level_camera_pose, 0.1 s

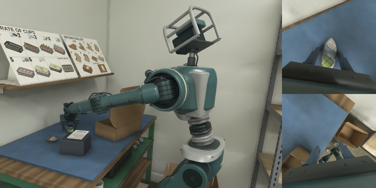R 68 350 1514, -1 100 0, 91 0 42, 60. L -432 488 1242, -24 77 59, 92 0 38, 60. Base. Camera 518, 1 19 98, 100 -6 0
R517588628499600500591500542060 L392622561476577559592500538060 B500500500

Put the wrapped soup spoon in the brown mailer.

L392622561475577559592500538057
